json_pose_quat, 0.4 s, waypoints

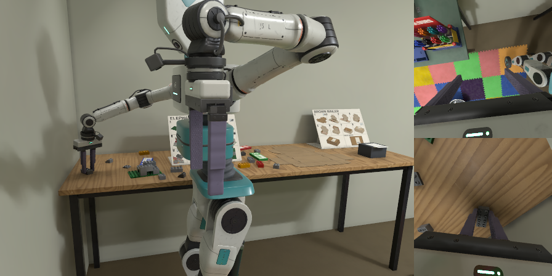R 539 -439 802, 8 -11 -99, 79 61 0, 33. L 186 597 1091, 0 0 -100, 0 -100 0, 128. Base. Camera 308 1077 1257, -25 -95 -20, -97 25 1
{"right": {"position": [0.539, -0.439, 0.802], "rotation": [0.060, 0.440, 0.895, -0.030], "gripper": 0.033}, "left": {"position": [0.186, 0.597, 1.091], "rotation": [0.000, -1.000, 0.000, 0.000], "gripper": 0.128}, "base": [0.000, 0.000, 0.000]}

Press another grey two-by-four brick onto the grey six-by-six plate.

{"right": {"position": [0.539, -0.439, 0.807], "gripper": 0.021}}
